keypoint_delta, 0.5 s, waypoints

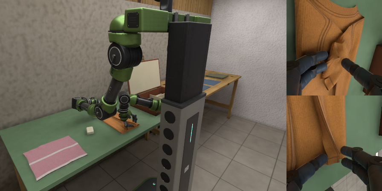R -67 630 1106, 41 80 44, 54 -60 58, 23, tips 0 -21 145, 12 19 147, -12 19 146. L -332 620 1278, 43 78 46, 53 -63 57, 24, tips 0 21 145, 12 -20 147, -12 -20 147. Base. Camera 665, 1 35 94, 100 -2 0

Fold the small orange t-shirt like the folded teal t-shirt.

R494452511461521458474534471t500499500i500502500m500502500 L481460483480530479467522465t500503500i500497500m500497500 B500500500
